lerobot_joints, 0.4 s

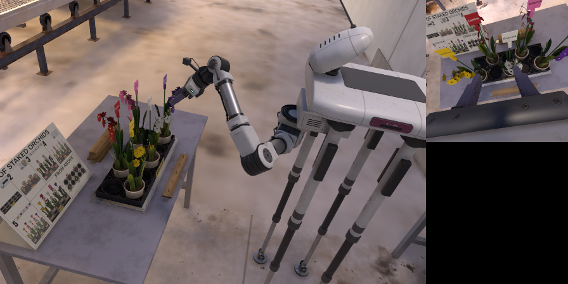R joints -72 99 49 113 94 93 -43, 725 110 453, 67 0 -74, 0 -100 0, 59. Torso joints 679. Base. Camera 448 1187 1107, 8 -79 -61, -97 -19 13
{"j1.pos": -72.1, "j2.pos": 99.1, "j3.pos": 48.8, "j4.pos": 113.4, "j5.pos": 93.9, "j6.pos": 93.4, "j7.pos": -42.7, "grip.pos": 54, "t1.pos": 678.8, "forward.pos": 0.0, "left.pos": 0.0, "turn_left.pos": 0.0}

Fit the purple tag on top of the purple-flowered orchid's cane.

{"done": true}
